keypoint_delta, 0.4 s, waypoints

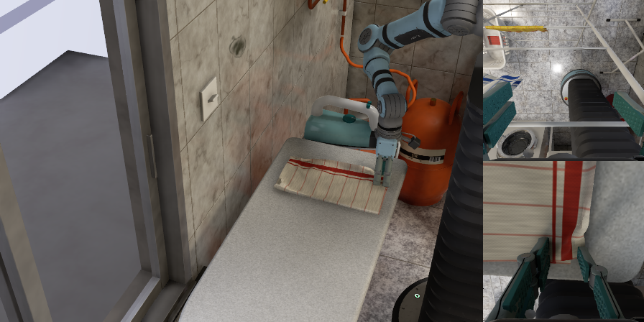R 378 1108 1435, 1 100 3, 29 -4 96, 38. L 725 716 841, 0 100 0, -93 0 38, 120. Camera 2008, -1 59 81, 100 2 0

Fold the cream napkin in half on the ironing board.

R511499510517498502480502485 L500500500
